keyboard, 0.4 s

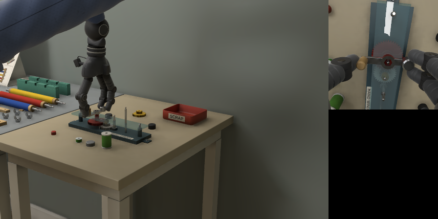R -221 430 1434, -5 100 3, 52 0 86, 74, tips 0 -48 177, 15 47 178, -15 50 178. Base. Camera 506, 1 29 96, 100 -2 0

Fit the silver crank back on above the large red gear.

> d1 f1 w1 k1 l2 x15
